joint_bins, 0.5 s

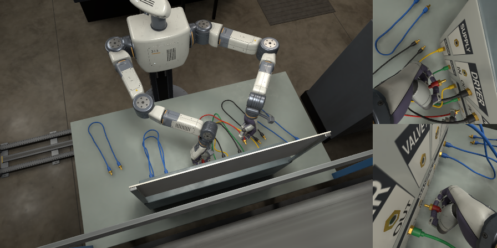R joints 86 -8 -88 49 -120 93 -20, 688 60 44, 42 33 -85, -3 -93 -38, 3, tips 18 33 107, 19 57 110, 6 45 62, -10 43 55, -22 42 51. L joints 97 55 -90 92 -91 73 -33, 647 259 140, 46 -68 -57, 0 -64 77, 4, tips 18 -32 107, 18 -57 108, 6 -45 62, -10 -44 56, -22 -42 51. Torso joints 652. Base. Camera 983 -146 1350, -37 13 -92, 27 96 2

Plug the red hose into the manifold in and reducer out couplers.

130 117 128 102 130 126 120 0 128 128 128 128 128 128 128 128 128 128 128 128 128 128 128 128 128 128 128 128 128 128 0 128 128 128 128 128 128 128 128 128 128 128 128 128 128 128 128 128 128 128
